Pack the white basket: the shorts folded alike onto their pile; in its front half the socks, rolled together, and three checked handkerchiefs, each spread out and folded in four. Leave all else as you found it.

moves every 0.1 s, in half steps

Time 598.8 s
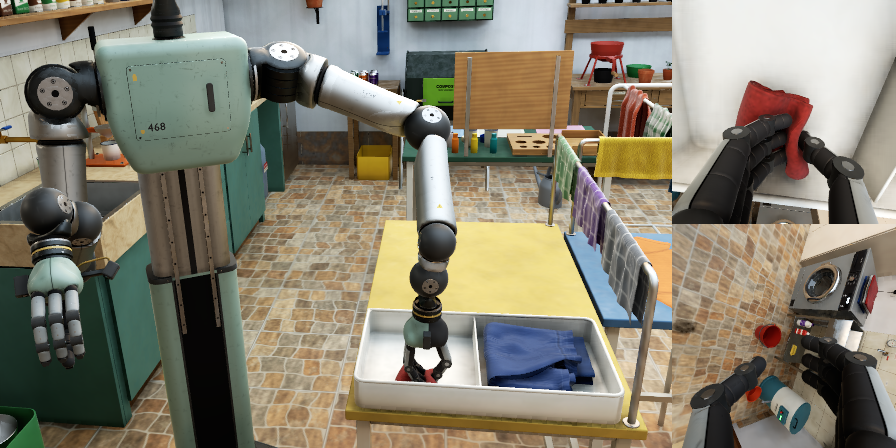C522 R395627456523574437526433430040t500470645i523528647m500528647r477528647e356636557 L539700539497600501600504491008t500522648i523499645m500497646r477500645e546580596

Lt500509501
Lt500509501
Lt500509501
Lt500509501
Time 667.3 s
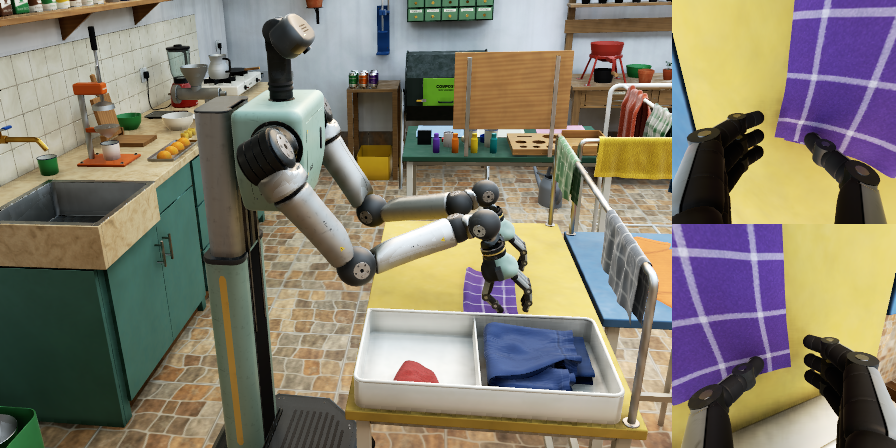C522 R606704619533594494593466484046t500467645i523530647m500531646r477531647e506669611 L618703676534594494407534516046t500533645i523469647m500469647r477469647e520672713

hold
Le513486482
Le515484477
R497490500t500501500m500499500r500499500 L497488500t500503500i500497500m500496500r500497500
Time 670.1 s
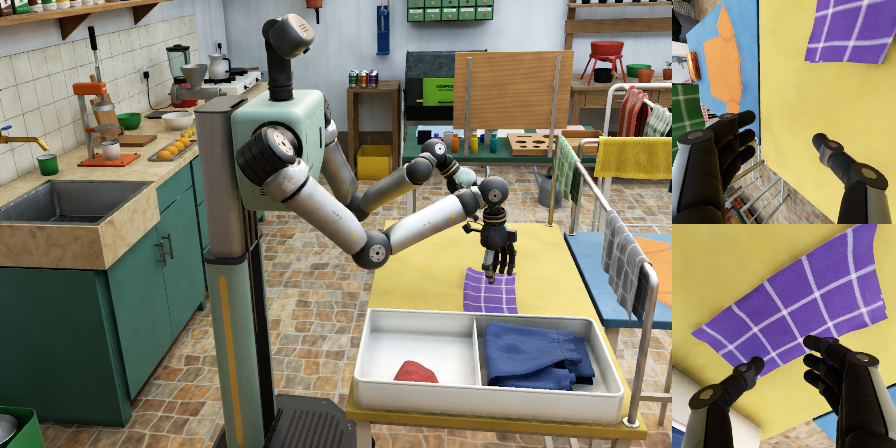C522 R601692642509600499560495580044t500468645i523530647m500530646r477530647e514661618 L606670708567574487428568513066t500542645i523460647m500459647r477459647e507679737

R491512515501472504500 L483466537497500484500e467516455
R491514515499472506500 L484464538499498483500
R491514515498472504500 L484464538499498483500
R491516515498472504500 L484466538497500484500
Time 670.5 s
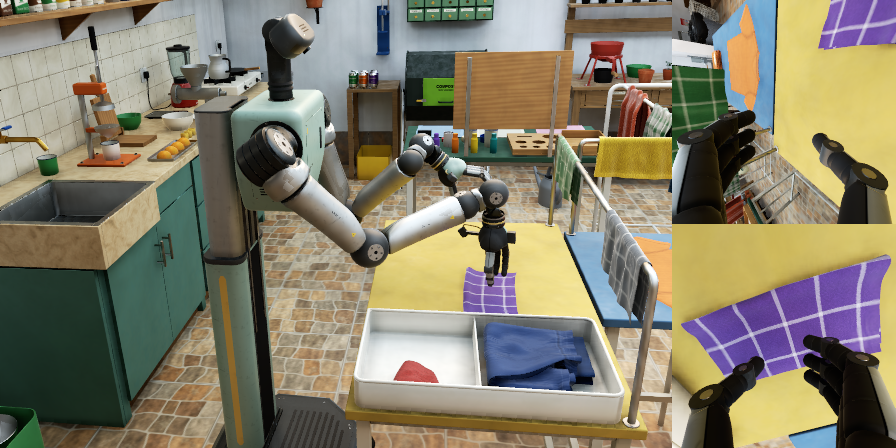C522 R599696646505600500539498592044t500468645i523530647m500530646r477530647e514662621 L602662718576563486438578511066t500542645i523460647m500459647r477459647e500682727

R491518515499472506500 L484464541496500483500
R493520513499472506500 L484462541498500481500
R492520512499472506500 L484464541499498483500e522484447
R492516509500478503500 L488472533500498487500e522492492
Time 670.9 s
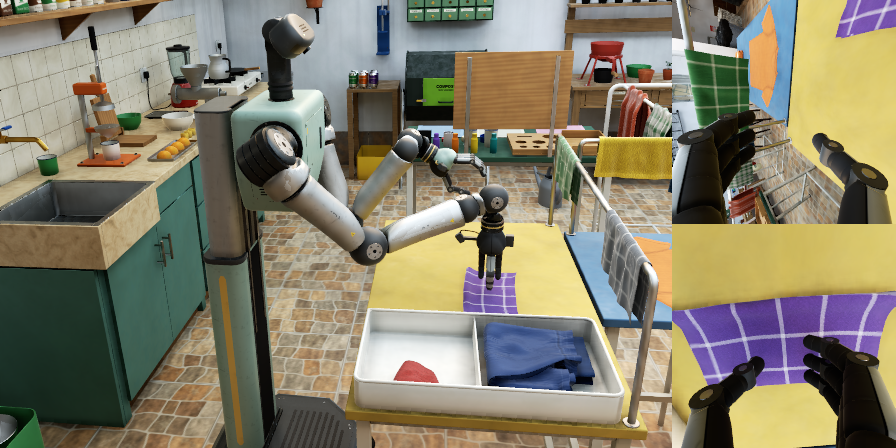C522 R598700649501600500518500598044t500468645i523530647m500530646r477530647e513661624 L599654728584552485449585509066t500542645i523460647m500459647r477459647e501679708

R495506507 L494486518e512496503
R497500503500498500500
hold
hold
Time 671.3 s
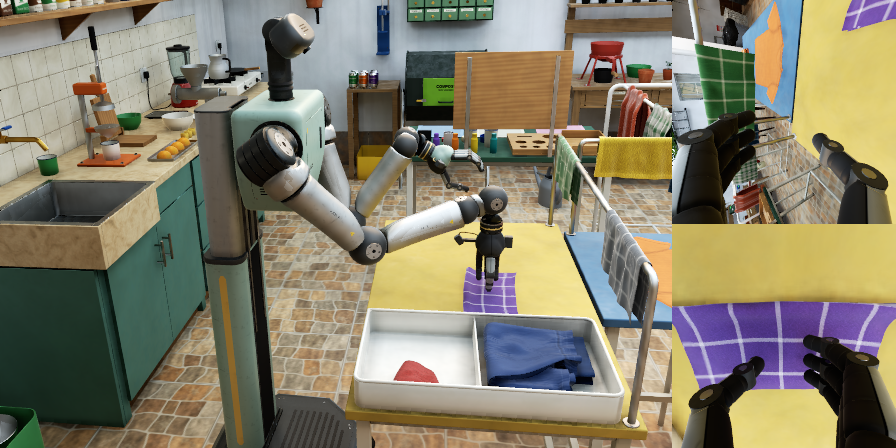C522 R597701651500600500514500599044t500468645i523530647m500530646r477530647e513662624 L599653730585550485451587509066t500542645i523460647m500459647r477459647e502679708

hold
hold
L497496497
hold
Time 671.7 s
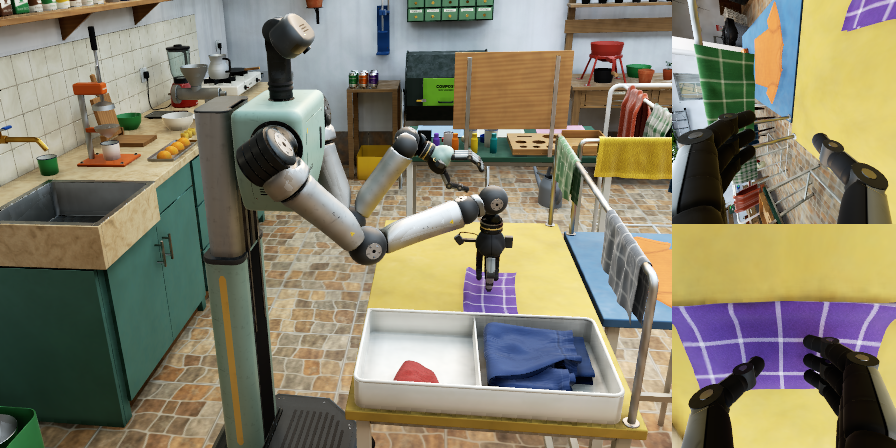C522 R597701650500600500514500599044t500468645i523530647m500530646r477530647e513662624 L599653730585550485451586509066t500542645i523460647m500459647r477459647e502679709

hold
hold
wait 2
Re510492497 L496496498
R499500498
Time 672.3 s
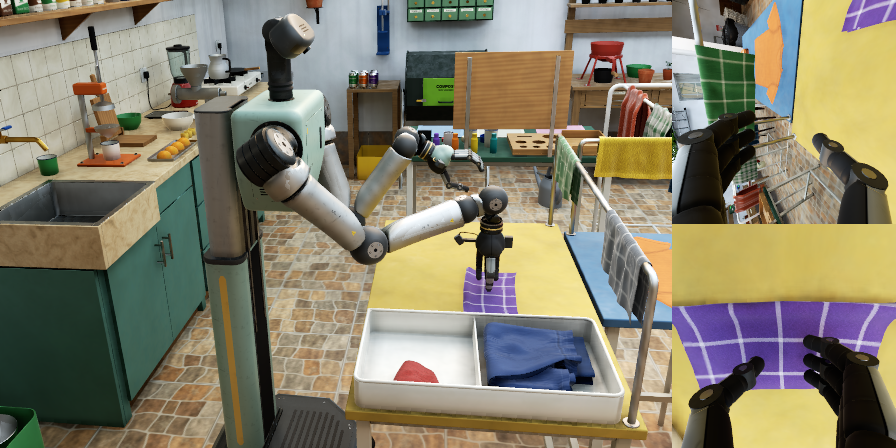C522 R597701650500600500514500599044t500468645i523530647m500530646r477530647e513661624 L599653730585550485451586509066t500542645i523460647m500459647r477459647e502679709

R500504497
R500508497503498500500
R502510499
R502510499503498500500
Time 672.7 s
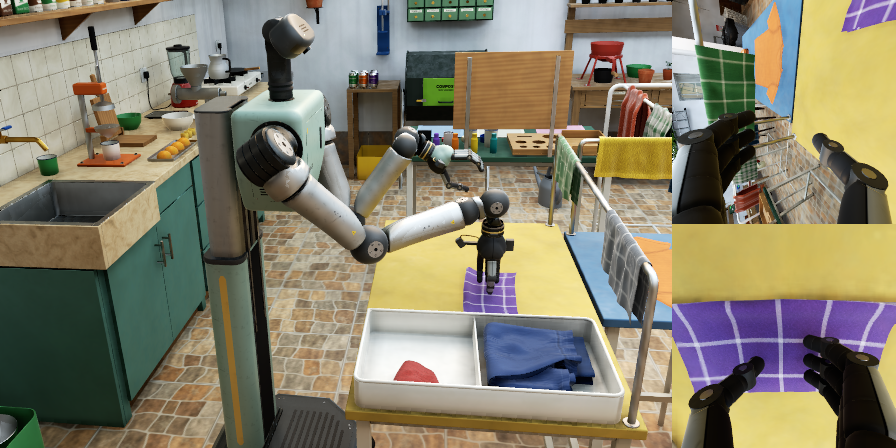C522 R598704650500600501513499599044t500468645i523530647m500530646r477530647e514661625 L599653730585550485451586509066t500542645i523460647m500459647r477459647e502679710

R503508497
R500508497502500499500
R499504498502500499500
hold
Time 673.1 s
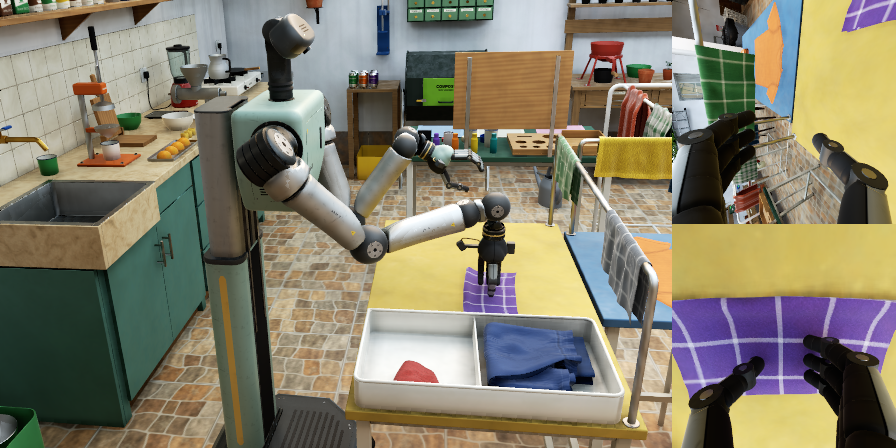C522 R599705650500600503512497599044t500468645i523530647m500530646r477530647e513661625 L599653730585550485451587509066t500542645i523460647m500459647r477459647e502679709

hold
hold
Re510490502
hold
hold
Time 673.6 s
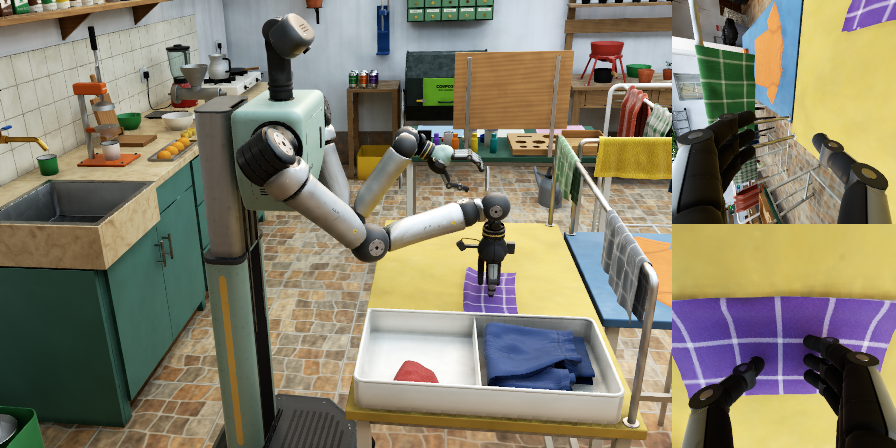C522 R599705650500600503512497599044t500468645i523530647m500530646r477530647e514660625 L599653730585550485451587509066t500542645i523460647m500459647r477459647e502679709

R499500498
R499502498e508492504
R497502500
R497502500
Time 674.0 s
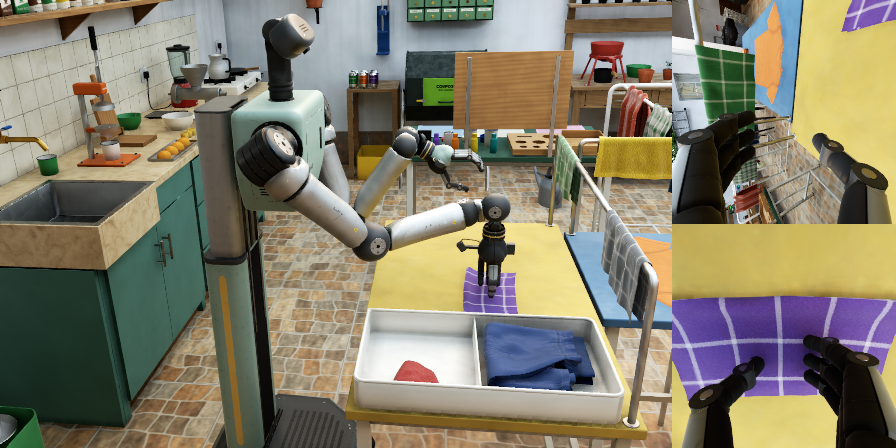C522 R599706650500600502512498599044t500468645i523530647m500530646r477530647e515660625 L599653730585550485451586509066t500542645i523460647m500459647r477459647e502679710

hold
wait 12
Rt500503500i500496500m500497500r500496500
Rt500505500i500494500m500495500r500494500
Rt500505500
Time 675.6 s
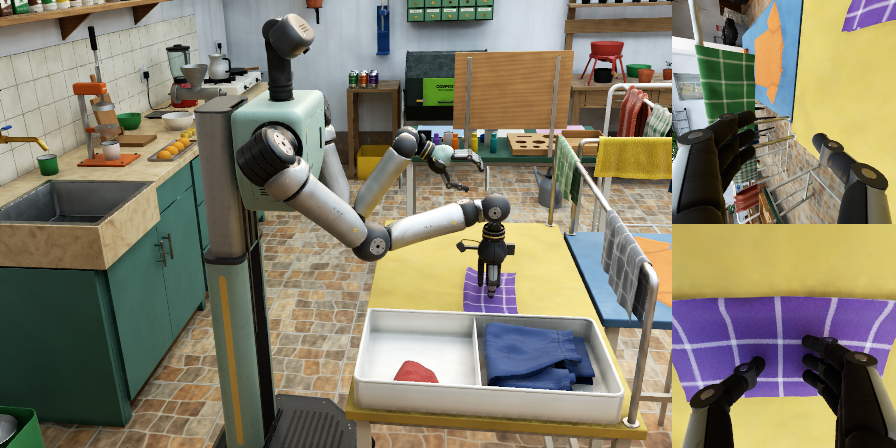C522 R599706650500600502512498599040t500470645i523528647m500528646r477527647e515660625 L599653730585550485451587509066t500542645i523460647m500459647r477459647e502679710

Rt500505500i500494500m500495500r500494500
Rt500505500i500494500m500495500r500494500
Rt500505500i500494500r500494500
Rt500505500i500494500m500496500r500494500
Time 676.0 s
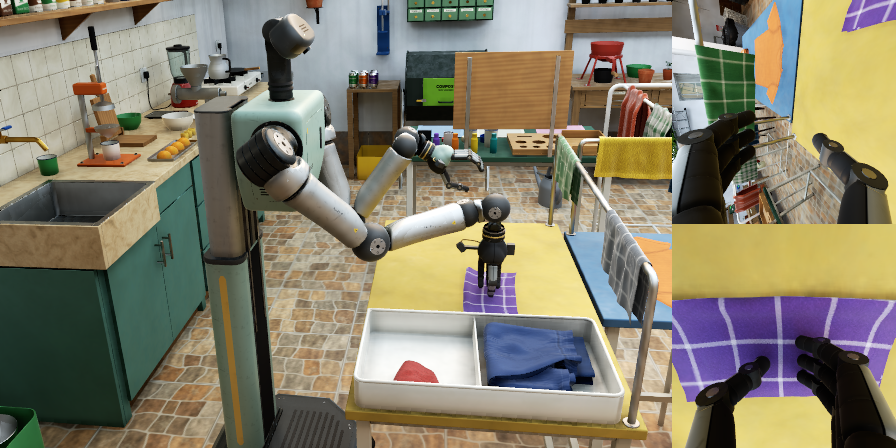C522 R599706650500600502512498599029t500475645i523521647m500522646r477521647e515660625 L599653730585550485451587509066t500542645i523460647m500459647r477459647e502679710

Rt500505500i500494500m500496500r500494500
Rt500505500i500494500m500496500r500494500
Rt500505500i500494500m500496500r500494500
Rt500505500i500494499m500496500r500494499
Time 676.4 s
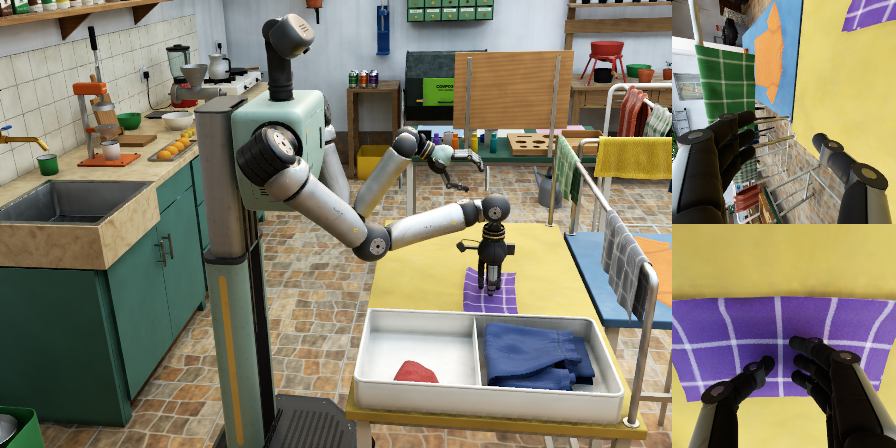C522 R599706650500600502512498599020t500481645i523514647m500518646r477514647e515660625 L599653730585550485451587509066t500542645i523460647m500459647r477459647e502679710

Rt500505500i500494499m500496500r500494499
Rt500505500i500495500m500496500r500494500
Rt500505500i500495500m500496500r500495500
Rt500505500i500496500m500496500r500495500
